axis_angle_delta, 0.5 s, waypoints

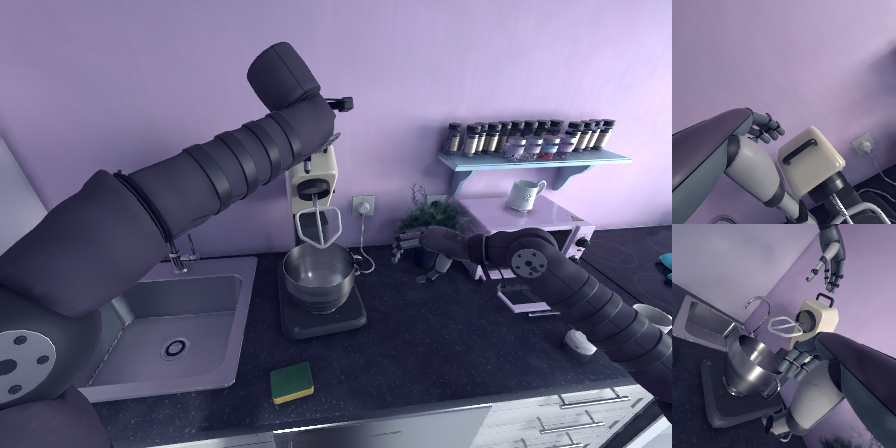R 562 -244 252, 36 41 -84, 47 70 54, 60, tips 15 4 139, 21 80 140, 4 79 141, -12 80 136, -27 83 120. L 698 -18 512, 46 -6 -88, -89 0 -46, 114, tips 15 24 137, 21 -109 141, 4 -109 140, -13 -110 136, -28 -111 118. Camera 62 -13 699, 84 -10 -53, -11 -99 0

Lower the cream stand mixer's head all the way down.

right position: 0.0 0.1 0.0; rotation: -0.89 -0.09 0.45 0.1; thumb: 0.0 -0.1 0.0; index: 0.0 0.0 0.0; middle: 0.0 0.0 0.0; ring: 0.0 0.0 0.0; little: 0.0 -0.1 0.0
left position: 1.7 -0.9 -0.9; rotation: 0.96 -0.24 -0.12 3.0
